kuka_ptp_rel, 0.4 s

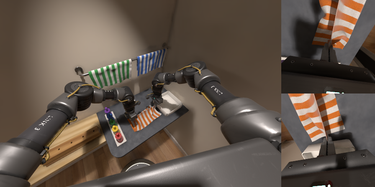R joints 81 17 -125 65 -55 12 32, 565 -239 69, -10 1 -99, 93 35 -9, 2. L joints 76 -6 -117 69 -60 1 99, 473 -20 66, -8 -6 -99, -93 -35 10, 2. Torso joints 878. Base. Head -11 49. Camera 127 -15 771, 65 -13 -75, -20 -98 0

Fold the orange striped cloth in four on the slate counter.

R: PTP_REL {A1 -3.43, A2 -6.96, A3 -3.14, A4 -14.76, A5 -0.46, A6 7.54, A7 -4.51}
R: GRIP(0.2)
L: PTP_REL {A1 -1.99, A2 -1.88, A3 -2.23, A4 -9.49, A5 0.91, A6 5.16, A7 -5.93}
L: GRIP(0.4)
